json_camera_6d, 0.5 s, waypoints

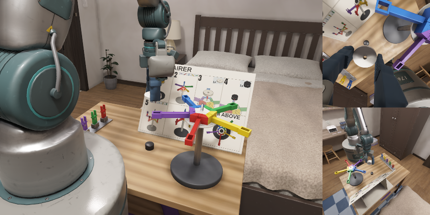R -21 -34 777, 0 93 36, 22 35 -91, 56. Camera 543, 1 -90 -44
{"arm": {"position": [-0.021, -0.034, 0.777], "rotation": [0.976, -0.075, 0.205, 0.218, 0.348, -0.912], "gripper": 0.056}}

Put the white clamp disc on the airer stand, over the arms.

{"arm": {"position": [0.117, -0.041, 0.651], "rotation": [0.996, -0.024, 0.085, 0.088, 0.351, -0.932], "gripper": 0.048}}
